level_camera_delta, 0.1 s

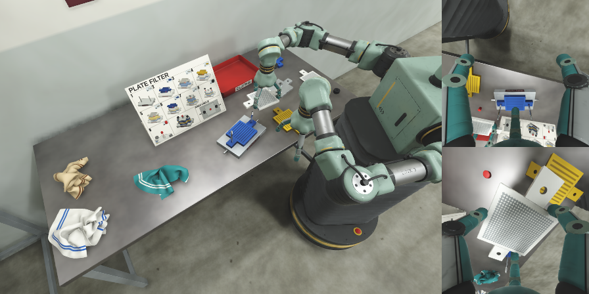R 158 749 795, 0 100 0, 45 0 -89, 114, tips 0 -60 148, 60 33 147, -60 32 147. L 251 702 510, 0 100 0, -20 0 -98, 142, tips 0 82 147, 71 -41 147, -71 -41 147. Base. Camera 913, -4 82 57, 100 5 0

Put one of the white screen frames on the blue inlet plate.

R459500458500483501485t500517500i464487499m535486499 L500500500 B500500500
